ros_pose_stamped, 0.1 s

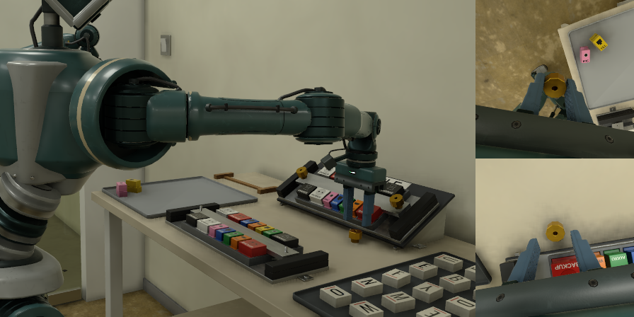R 592 -306 58, 1 0 -100, 13 99 0, 44. L 330 402 231, -1 1 -100, 74 -67 -1, 29. Base. Camera -486 -1017 435, 69 70 -19, 72 -70 3
right_pose: {position: {x: 0.5919, y: -0.3056, z: 0.0576}, orientation: {x: 0.067, y: 0.998, z: 0.000, w: 0.004}}
right_gripper: {position: 0.0444}
left_pose: {position: {x: 0.3297, y: 0.4015, z: 0.2312}, orientation: {x: -0.914, y: -0.406, z: 0.004, w: 0.006}}
left_gripper: {position: 0.0286}
base: {forward: 0.0000, left: 0.0000, turn_left: 0.000}

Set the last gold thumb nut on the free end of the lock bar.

right_pose: {position: {x: 0.5925, y: -0.3048, z: 0.0376}, orientation: {x: 0.002, y: 1.000, z: 0.003, w: 0.000}}
left_pose: {position: {x: 0.3297, y: 0.4014, z: 0.2315}, orientation: {x: -0.914, y: -0.406, z: 0.004, w: 0.006}}
left_gripper: {position: 0.0174}
